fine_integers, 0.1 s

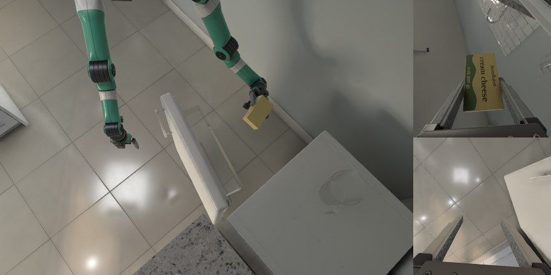R 398 -152 619, 0 0 -100, 0 100 0, 80. L 328 433 938, 78 -9 62, 47 74 -48, 66. Base. Camera 835 247 2056, -33 -1 -95, -3 100 0
39802,-15230,61893,1,-31412,8,8000,32775,43342,93822,-2509,8882,-7249,6577,0,0,0

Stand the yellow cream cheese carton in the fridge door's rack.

39839,-15201,61896,1,-31416,0,8000,36533,36542,90805,671,12294,-7294,6320,-1,-4,2
